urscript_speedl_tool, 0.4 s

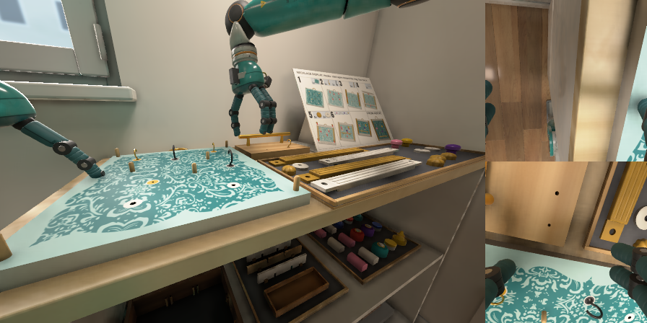R 21 40 411, 10 99 -11, 66 -15 -73, 87, tips 0 -55 146, 12 48 147, -12 48 147. L -315 105 223, 14 99 8, 90 -17 40, 126, tips 0 76 146, 12 -74 147, -12 -74 147. Base. Head -23 17. Camera 923, 0 29 96, 100 0 0

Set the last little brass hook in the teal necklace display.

speedl(in_tool([0.094, 0.017, 0.004, 0.11, 0.05, -0.32]), a=5) # right
rq_move(139) # right
set_thumb([0.000, 0.026, 0.000]) # right
set_index([0.000, -0.035, 0.000]) # right
set_middle([0.000, -0.035, 0.000]) # right
speedl(in_tool([0.000, 0.000, 0.000, 0.00, 0.00, 0.00]), a=5) # left
rq_move(18) # left
set_thumb([0.000, 0.000, 0.000]) # left
set_index([0.000, 0.000, 0.000]) # left
set_middle([0.000, 0.000, 0.000]) # left
set_base([0.000, 0.000, 0.000])
set_head([0.00, 0.00])
